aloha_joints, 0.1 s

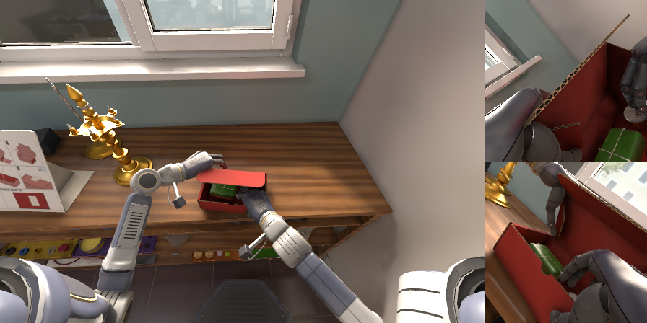R joints -57 -21 17 118 163 33 -154, 396 -7 58, 44 23 -87, 77 41 50, 42, tips 15 18 125, 24 75 125, 6 76 125, -10 40 66, -21 39 60. L joints 67 20 -69 104 69 -58 -50, 493 90 117, 35 -41 -84, -52 66 -54, 39, tips 14 -19 124, 24 -75 125, 6 -72 125, -10 -40 61, -22 -40 55. Torso joints 595. Base. Head 0 50. Camera 109 0 632, 64 0 -77, 0 -100 0
[1.162, 0.344, -1.198, 1.809, 1.196, -1.020, -0.875, 0.41, 0.014, -0.019, 0.124, 0.024, -0.075, 0.125, 0.006, -0.072, 0.125, -0.010, -0.040, 0.061, -0.022, -0.040, 0.055, -1.000, -0.374, 0.302, 2.058, 2.837, 0.583, -2.690, 0.44, 0.015, 0.018, 0.125, 0.024, 0.075, 0.125, 0.006, 0.076, 0.125, -0.010, 0.040, 0.066, -0.021, 0.039, 0.060, 0.595, 0.000, 0.000, 0.000, 0.001, 0.872]

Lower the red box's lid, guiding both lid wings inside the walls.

[1.109, 0.354, -1.189, 1.791, 1.158, -0.957, -0.823, 0.41, 0.015, -0.020, 0.124, 0.024, -0.073, 0.125, 0.006, -0.073, 0.125, -0.010, -0.041, 0.060, -0.021, -0.040, 0.055, -1.287, -0.414, 0.568, 2.041, 2.857, 0.591, -2.592, 0.44, 0.014, 0.019, 0.124, 0.024, 0.075, 0.126, 0.006, 0.075, 0.125, -0.010, 0.040, 0.065, -0.022, 0.039, 0.059, 0.595, 0.000, 0.000, 0.000, 0.000, 0.872]
